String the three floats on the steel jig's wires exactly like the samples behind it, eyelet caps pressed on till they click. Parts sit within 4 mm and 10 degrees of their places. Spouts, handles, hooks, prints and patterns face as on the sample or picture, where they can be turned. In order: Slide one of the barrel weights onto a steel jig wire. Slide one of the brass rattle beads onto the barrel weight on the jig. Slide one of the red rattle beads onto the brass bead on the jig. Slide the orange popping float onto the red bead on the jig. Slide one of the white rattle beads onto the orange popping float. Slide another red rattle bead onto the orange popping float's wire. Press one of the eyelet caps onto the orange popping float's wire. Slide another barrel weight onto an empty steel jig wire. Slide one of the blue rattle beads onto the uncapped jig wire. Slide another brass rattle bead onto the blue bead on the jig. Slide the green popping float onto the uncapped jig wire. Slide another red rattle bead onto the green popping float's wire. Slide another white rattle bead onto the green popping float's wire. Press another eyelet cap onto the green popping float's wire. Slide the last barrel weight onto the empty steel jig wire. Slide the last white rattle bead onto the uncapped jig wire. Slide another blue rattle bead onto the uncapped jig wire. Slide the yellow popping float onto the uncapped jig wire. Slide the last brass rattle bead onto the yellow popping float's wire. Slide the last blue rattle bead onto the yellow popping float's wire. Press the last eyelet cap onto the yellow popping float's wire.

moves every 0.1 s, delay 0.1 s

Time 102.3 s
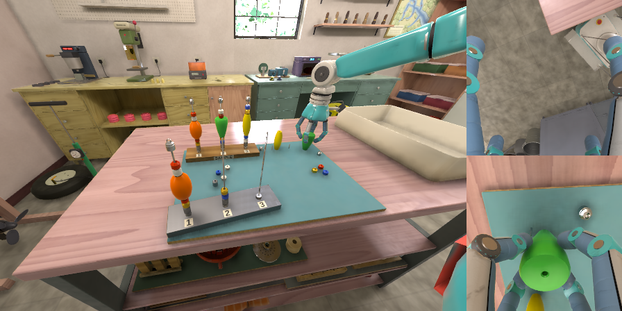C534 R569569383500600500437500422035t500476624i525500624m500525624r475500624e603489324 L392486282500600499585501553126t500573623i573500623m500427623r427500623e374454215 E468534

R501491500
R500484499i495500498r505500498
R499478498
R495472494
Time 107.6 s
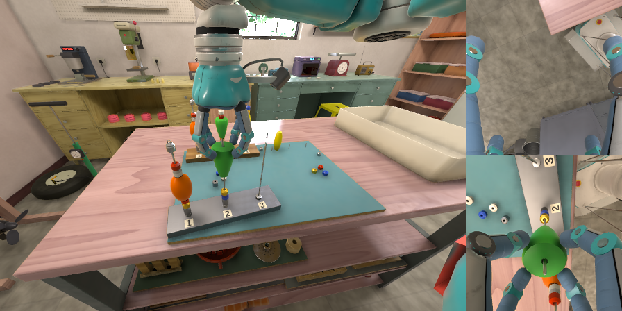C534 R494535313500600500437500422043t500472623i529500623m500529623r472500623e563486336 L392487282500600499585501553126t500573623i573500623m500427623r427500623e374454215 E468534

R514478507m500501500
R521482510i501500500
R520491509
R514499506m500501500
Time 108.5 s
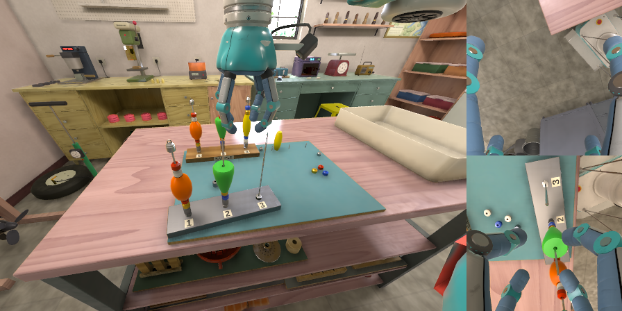C534 R503527318500600500437500422048t500470623i531500623m500531623r469500623e573480336 L392487282500600499585500553126t500573623i573500623m500427623r427500623e374454215 E468534

R516491506500499502500
R529493512499499502500t500505500i495500500r505500500
R538498518499499503500t500505500i495500500m500495500r505500500
R544504521499498504500t500504500i495500500m500495500r505500500
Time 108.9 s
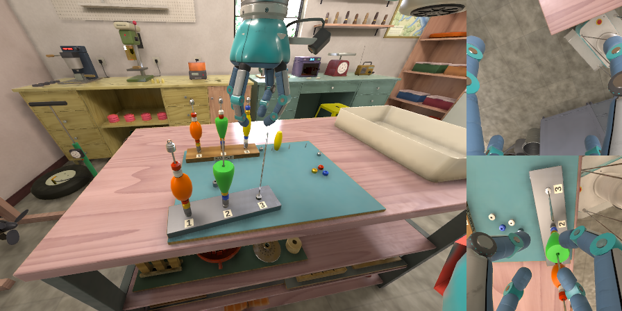C534 R512525322497600499438498421038t500475623i526500623m500527623r474500623e588477333 L392487282500600499585500553126t500573623i573500623m500427623r427500623e374454215 E468534

R547508522500498504500t500502499i497500499m500497499r503500499
R547512521500499503500t500504499i494500498m500494498r506500498e550484473
R546515521500499503500t500502499i498500499m500498499r503500499e545481471
R544519522499498503500t500503499i496500499m500496499r504500499
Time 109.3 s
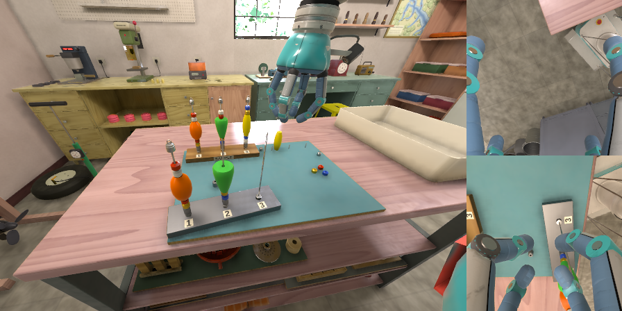C534 R532530331492600499440494420029t500479622i521500622m500522622r479500622e610470322 L392487282500600499585500553126t500573623i573500623m500427623r427500623e374454215 E468534

R543522521499498503500
R542525521500499504500
R540528519500499504500t500498501i503500501m500502501r497500501
R538532518500498502500m500503502
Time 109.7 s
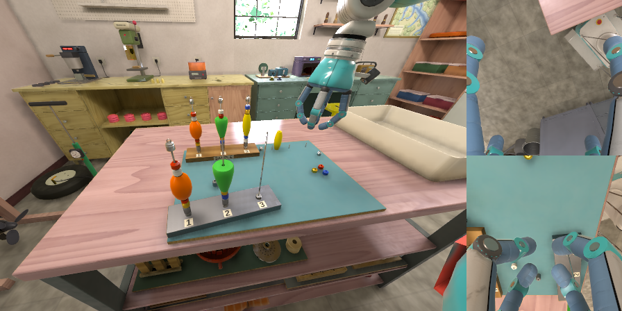C534 R548538340487599498442491419025t500481622i518500622m500519621r481500622e619465314 L392486282500600499585500553126t500573623i573500623m500427623r427500623e374454215 E468534

R534535518
R531538516500498500500t500499501
R528540515
R523541512500499500500
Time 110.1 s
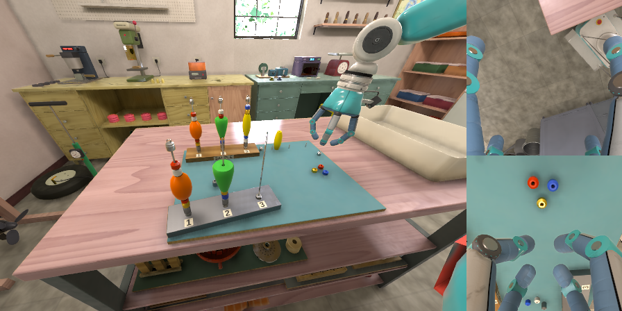C534 R563554348485599497445489417030t500479623i522500623m500522623r479500623e622468311 L392486282500600499585500553126t500573623i573500623m500427623r427500623e374454215 E468534

R517538509500499500500
R511531506501498500500
R507521504
R503510501
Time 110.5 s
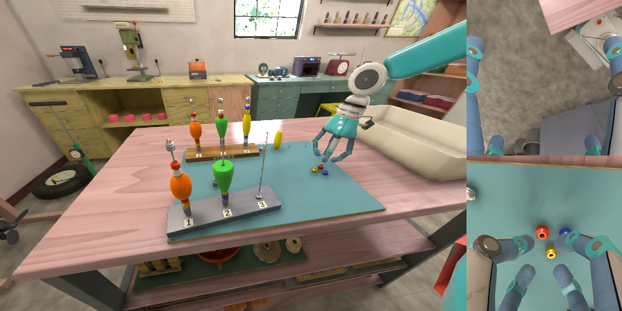C534 R571571353485599497446489416030t500478623i522500623m500522623r478500623e621477312 L392486282500600499585501553126t500573623i573500623m500427623r427500623e374454215 E468534

hold
R500499499
hold
Rt500504500i497500501m500495500r503500501
R499501499t500505500i496500501r504500501
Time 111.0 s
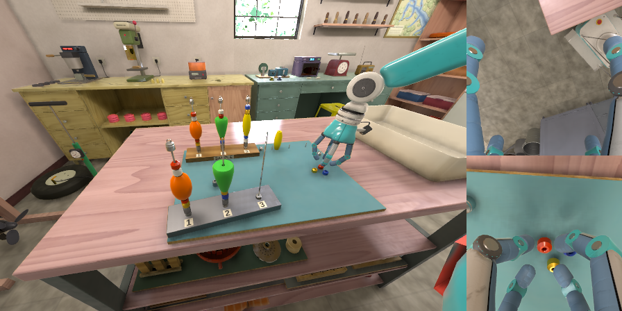C534 R572574353485599497447490416030t500478623i522500623m500522623r478500623e621479312 L392486282500600499585501553126t500573623i573500623m500427623r427500623e374454215 E468534

R499504499
R499507499t500502499i498500499m500497499r502500499
R499508499t500501500i498500500m500499500r502500500
R499508500
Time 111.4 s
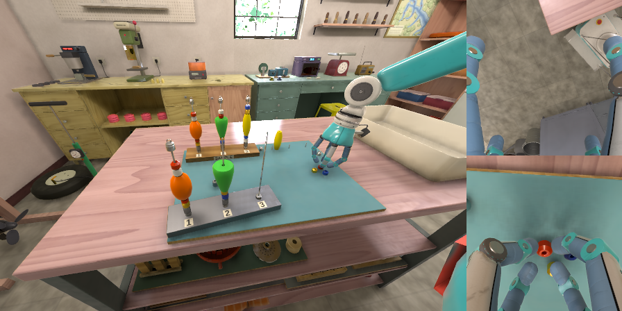C534 R571576353485599497447490416020t500483623i518500623m500517623r482500623e621480313 L392486282500600499585501553126t500573623i573500623m500427623r427500623e374454215 E468534

R499507501500500499500r501500500
R501503505501500496500i499500500
R502500511502500492500
R502500512502500490500
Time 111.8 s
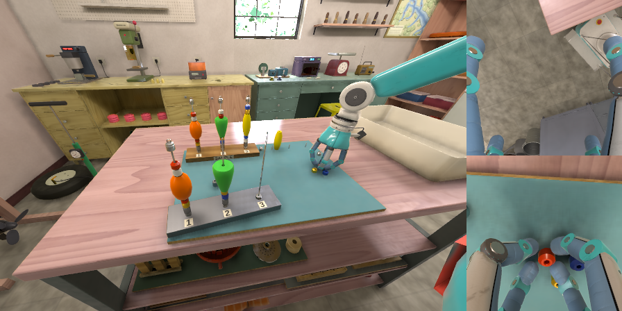C534 R571579355491600498446494416020t500483623i517500624m500517623r483500623e618484314 L392486282500600499585501553126t500573623i573500623m500427623r427500623e374454215 E468534

R501499511502500491500
R501499506501500494500e493501505
Re496499503
hold
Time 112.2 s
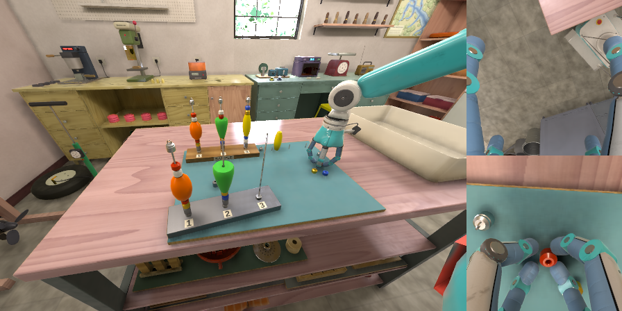C534 R572580359500600500446500416020t500483623i517500624m500517623r483500623e615485317 L392487282500600499585500553126t500573623i573500623m500427623r427500623e374454215 E468534

hold
R500499498t500504500i495500500m500495500r504500500
R500500497t500505500i494500500m500494500r505500500
R500500497t500505500r505500500
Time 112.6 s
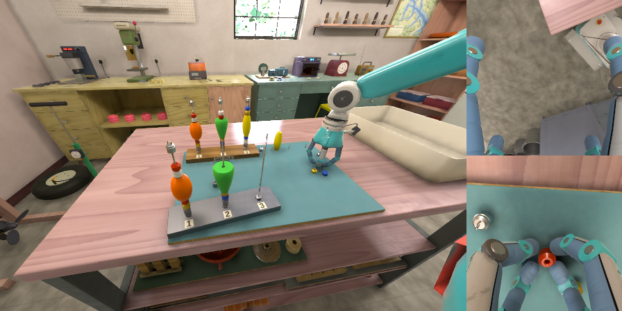C534 R572580358500600500446500416017t500485623i516500624m500516624r484500623e615486317 L392487282500600499585501553126t500573623i573500623m500427623r427500623e374454215 E468534

R500499498t500505500i494500500m500494500r505500500
R501497499t500501499i497500498m500497498r502500499
R500493499
R497487497
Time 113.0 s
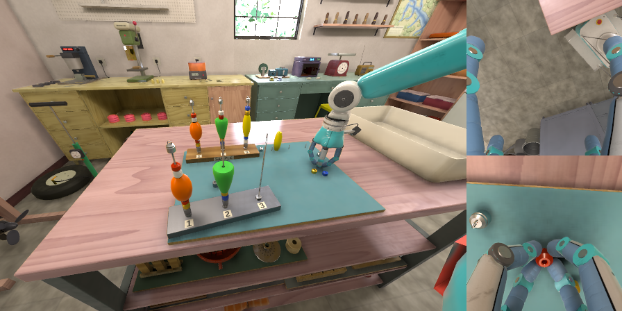C534 R572580358500600500446500416012t500487624i513500624m500513624r486500624e615486317 L392487282500600499585501553126t500573623i573500623m500427623r427500623e374454215 E468534

R492481495
R484473490500501500500i498500499m500498499
R476467486500502501500
R471463483
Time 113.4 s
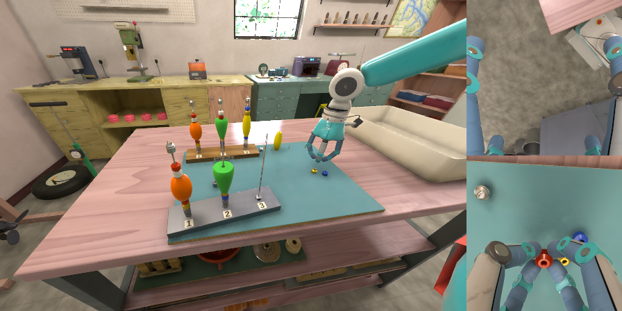C534 R565569354500600500445500417013t500487623i513500623m500513623r486500623e616480317 L392487282500600499585501553126t500573623i573500623m500427623r427500623e373454215 E468534

R469462481500501500500
R468463481500502500500
R466465480
R464466479500501500500
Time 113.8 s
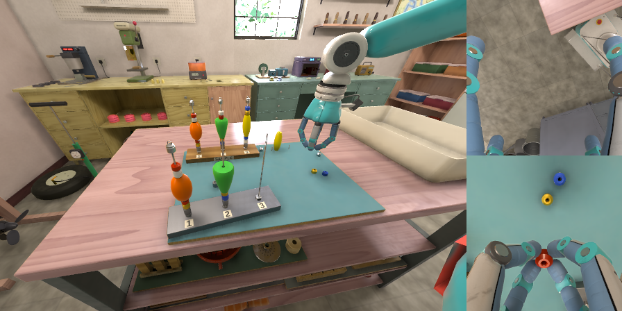C534 R553555347500600500443500418013t500487623i513500623m500513623r486500623e615476318 L392487282500600499585501553126t500573623i573500623m500427623r427500623e374454215 E468534

R464466478500501500500
R464468478500502500500
R463469478t500502499e475499517
R461471477499501500500
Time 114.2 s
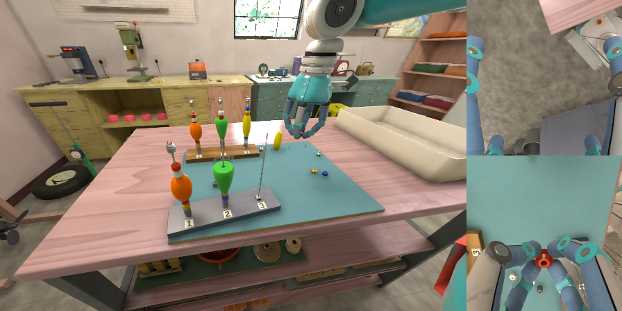C534 R537541337500600501441500419013t500487623i513500623m500513623r486500623e609476323 L392487282500600499585501553126t500573623i573500623m500427623r427500623e374454215 E468534

R461473477499501500500
R460475476500501500500
R459477475500502500500
R458481475
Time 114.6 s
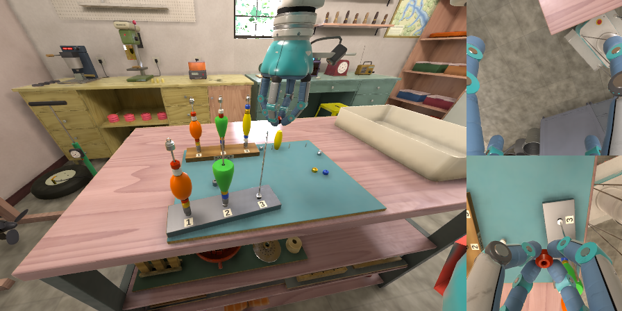C534 R517528326500600500439500420013t500487623i513500623m500513623r486500623e589476333 L392486282500600499585501553126t500573623i573500623m500427623r427500623e374454215 E468534

R457485474500501500500
R459492475500501500500
R463498477500502501500
R472503482
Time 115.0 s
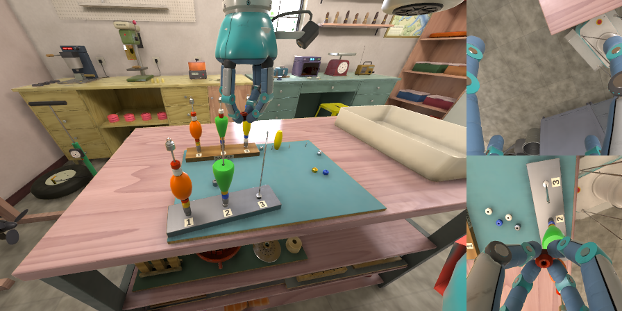C534 R499524315500600500438500422013t500487623i513500623m500513623r486500623e568478337 L392486282500600499585501553126t500573623i573500623m500427623r427500623e374454215 E468534

R482505488
R492503494
hold
R500499499
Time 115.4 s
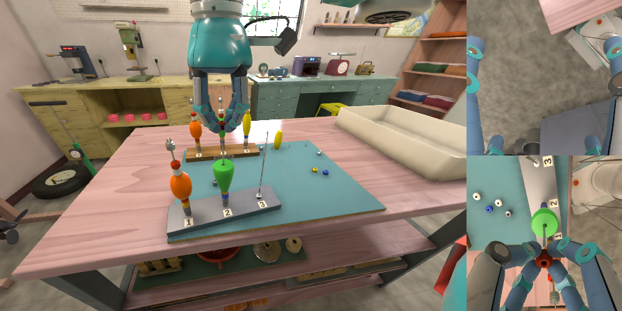C534 R494526312500600500437500422013t500487623i513500623m500513623r486500623e562480337 L392486282500600499585501553126t500573623i573500623m500427623r427500623e374454215 E468534

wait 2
R501503499
R501507499
R501508499
R501508500
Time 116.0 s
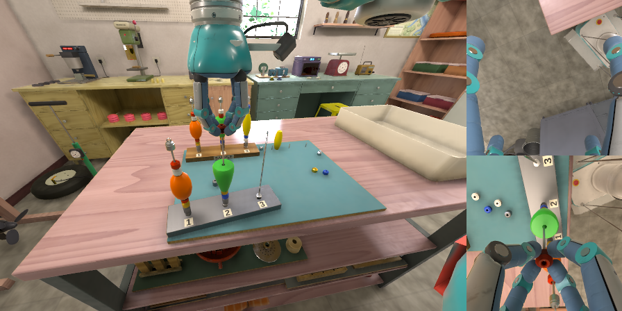C534 R494528312500600500438500422013t500487623i513500623m500513623r486500623e562482337 L392486282500600499585501553126t500573623i573500623m500427623r427500623e374454215 E468534

R501511499
R500514499
R500520499
R501524499
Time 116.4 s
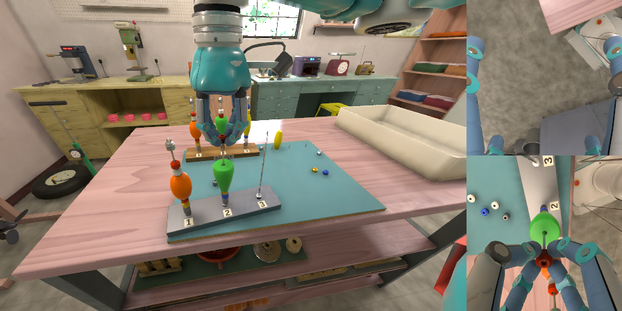C534 R494534312500600500438500422013t500487623i513500623m500513623r486500623e563486336 L392486282500600499585501553126t500573623i573500623m500427623r427500623e374454215 E468534

R501521499
R501516499
R500508499
R500502499
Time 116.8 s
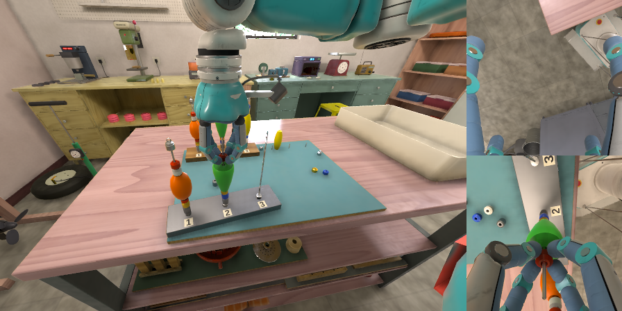C534 R494543312500600500437500422013t500487623i513500623m500513623r486500623e563490335 L392486282500600499585501553126t500573623i573500623m500427623r427500623e374454215 E468534

hold
hold
Rt500501500i499500500m500499500
R501498499r501500500
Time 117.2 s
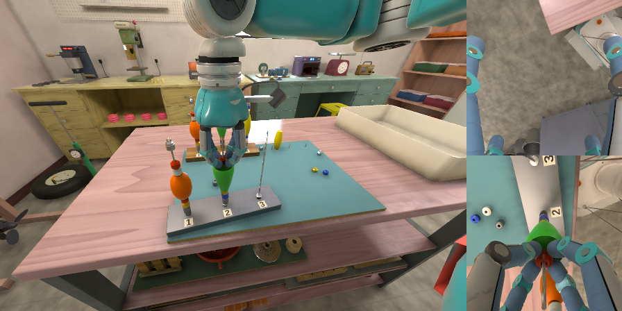C534 R494544312500600500437500422013t500487623i513500623m500514623r486500623e563490335 L392486282500600499585501553126t500573623i573500623m500427623r427500623e374454215 E468534

R501490499t500499500i501500500m500501500r499500500
R501480500t500498500i502500500m500502500r497500500
R500470500500496499500t500496500i504500500m500504500r496500500
R500465501500492499500t500495500i505500500m500505500r495500500
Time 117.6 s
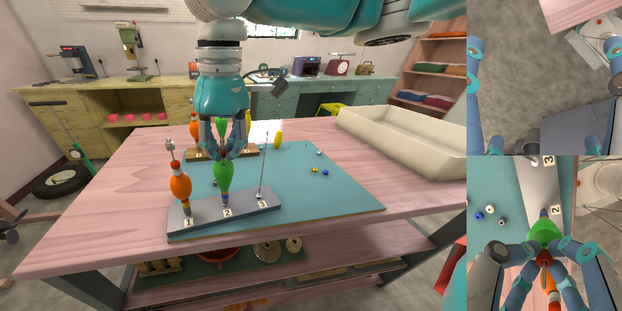C534 R494536312500600500439500420017t500485623i515500624m500515624r484500623e563486336 L392486282500600499585501553126t500573623i573500623m500427623r427500623e374454215 E468534

R500470505500490500500t500493500i507500500m500506500r494500500
R500480512500490500500
R499493521500490500500
R498505528500490500500
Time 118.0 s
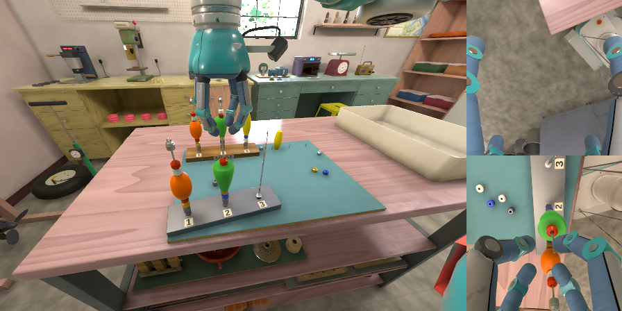C534 R494528316500600500450500413028t500479623i521500624m500520624r479500623e563481337 L392486282500600499585501553126t500573623i573500623m500427623r427500623e374454215 E468534

R497520532500490500500
R498533533500490500500
R498541529500490501500
R498545524500489501500
